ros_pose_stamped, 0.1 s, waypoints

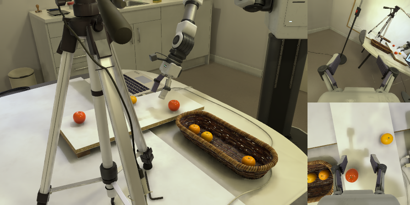R 621 -652 130, 32 -43 -84, -81 -59 0, 64. L 581 326 189, 78 -62 -13, -53 -75 41, 96. Camera 1636 -461 612, -87 -18 -45, -18 98 -4
right_pose: {position: {x: 0.6205, y: -0.6518, z: 0.1299}, orientation: {x: 0.856, y: -0.434, z: 0.250, w: 0.124}}
right_gripper: {position: 0.0644}
left_pose: {position: {x: 0.5806, y: 0.3263, z: 0.1889}, orientation: {x: 0.745, y: -0.093, z: 0.564, w: 0.344}}
left_gripper: {position: 0.0960}

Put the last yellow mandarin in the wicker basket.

right_pose: {position: {x: 0.5889, y: -0.6977, z: 0.1311}, orientation: {x: 0.845, y: -0.453, z: 0.252, w: 0.132}}
left_pose: {position: {x: 0.5804, y: 0.3263, z: 0.1889}, orientation: {x: 0.745, y: -0.093, z: 0.564, w: 0.344}}
